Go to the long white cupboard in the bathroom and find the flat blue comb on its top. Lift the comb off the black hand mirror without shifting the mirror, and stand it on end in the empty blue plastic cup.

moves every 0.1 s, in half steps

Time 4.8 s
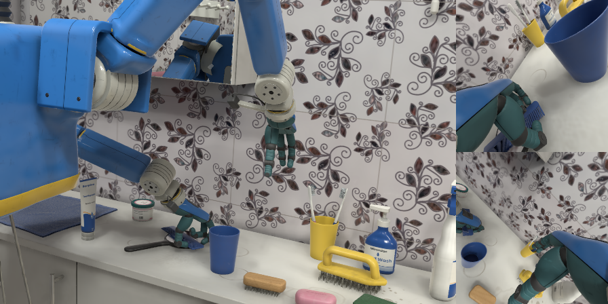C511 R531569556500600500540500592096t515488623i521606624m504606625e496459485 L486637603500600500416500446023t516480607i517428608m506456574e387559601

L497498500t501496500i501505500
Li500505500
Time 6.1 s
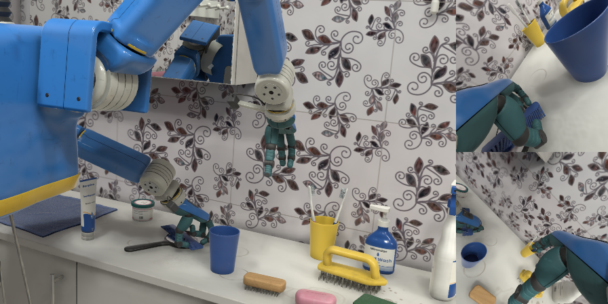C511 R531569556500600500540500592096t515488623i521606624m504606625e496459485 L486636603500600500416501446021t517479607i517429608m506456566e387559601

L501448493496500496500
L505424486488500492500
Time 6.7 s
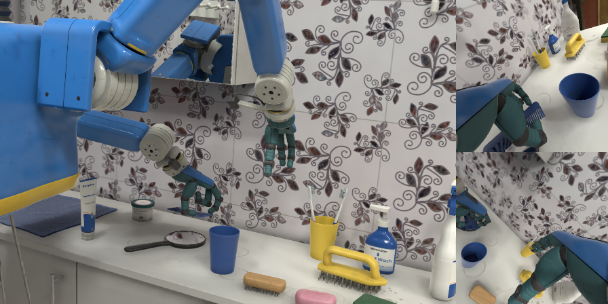C511 R531569556500600500540500592096t515488623i521606624m504606625e496459485 L491610595513598482416501446022t517479607i517429608m506455563e383552608

L537388442465498476500e503490503
L541394432462500473500e507500495
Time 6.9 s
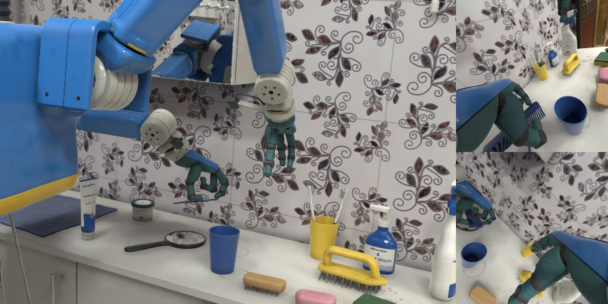C511 R531569556500600500540500592096t515488623i521606624m504606625e496459485 L496599589521593471417501445022t517479607i517429608m506455562e383550609

L543400429459500471500e511510488
L543410429457498469500e513522482
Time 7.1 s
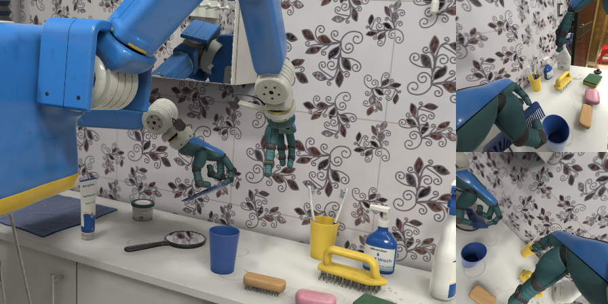C511 R531569556500600500540500592096t515488623i521606624m504606625e496459485 L501588581530585457417501445022t517479607i517429608m506455562e383551608

L541420432456498468500e513532477
L537432436455498467500e511540470
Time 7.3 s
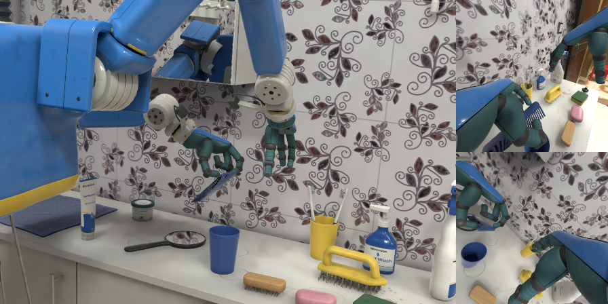C511 R531569556500600500540500592096t515488623i521606624m504606625e496459485 L506580574539574445417501444022t517479607i517429608m506455562e385554605

L529446448453498468500
L522460458453498468500
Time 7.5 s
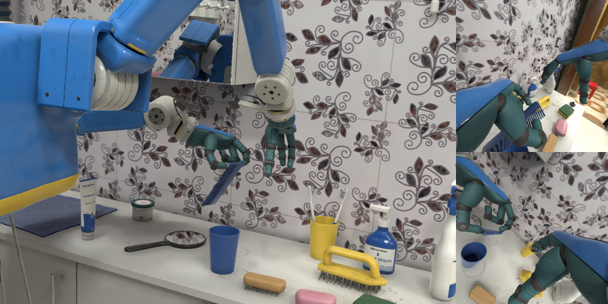C511 R531569556500600500540500591096t515488623i521606624m504606625e496459485 L509574568546560434418501443022t517479607i517429608m506455562e385558602

L511474473456498468500
L501486487457498469500
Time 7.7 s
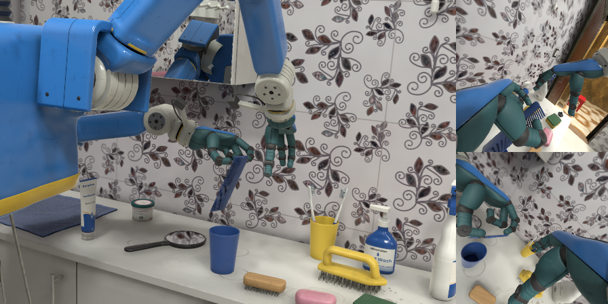C511 R531569556500600500540500592096t515488623i521606624m504606625e496459485 L511570564552543426418501442022t517479607i517429608m506455562e384564599

L493494502462498473500
L486502512468500476500
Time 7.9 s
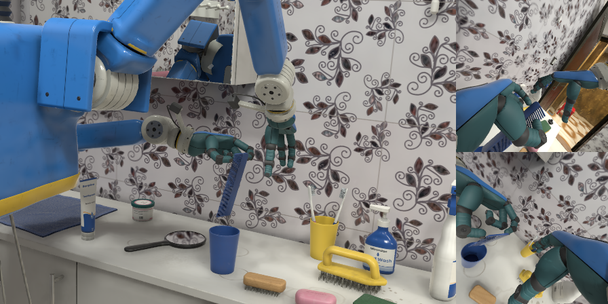C511 R531569556500600500540500592096t515488623i521606624m504606625e496459485 L511569564556527422419500442022t517479607i517429608m506455562e382568597

L484504515476500481500
L485506516482498487500e486504506
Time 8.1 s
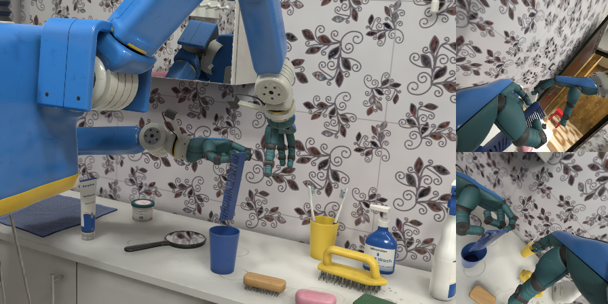C511 R531569556500600500540500592096t515488623i521606624m504606625e496459485 L510569566558516420419501442022t517479607i517429608m506455562e380568598

L488502510488498492500e491512495
L492500506491500495500e495514490
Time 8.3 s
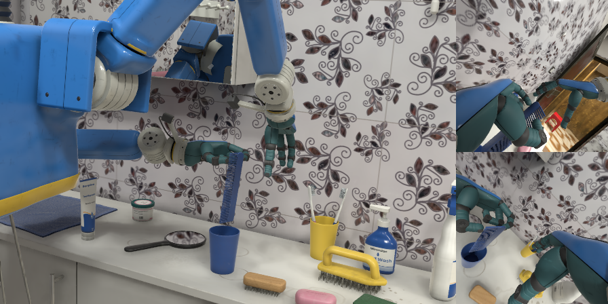C511 R531569556500600500540500592096t515488623i521606624m504606625e496459485 L509570567559510420419501441022t517479607i517429608m506455562e379569598

L494498503e499512489
Le501508493
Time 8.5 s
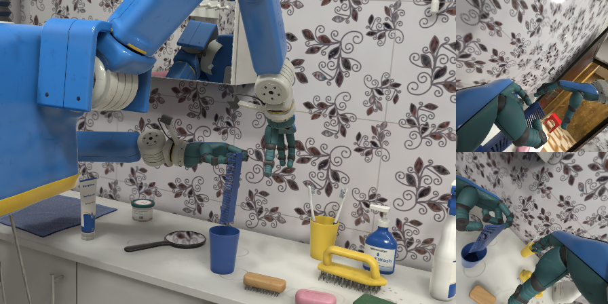C511 R531569556500600500540500592096t515488623i521606624m504606625e496459485 L509570568559508419419500441022t517479607i517429608m506455562e378570597

hold
hold
